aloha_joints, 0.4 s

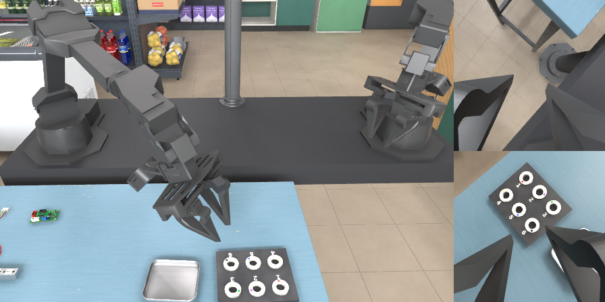R joints 42 34 68 12 54 151, 483 -49 84, 20 40 -89, 91 -42 1, 38. L joints 34 -16 121 8 63 147, 299 278 140, 11 -23 -97, -90 -44 0, 38. Camera 872 -45 488, -84 2 -55, 2 100 0
[0.590, -0.287, 2.120, 0.147, 1.094, 2.558, 0.58, 0.725, 0.591, 1.181, 0.212, 0.943, 2.639, 0.57]

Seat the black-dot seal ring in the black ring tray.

[0.590, -0.287, 2.121, 0.147, 1.094, 2.558, 0.57, 0.664, 0.345, 1.547, 0.453, 0.662, 2.404, 0.57]
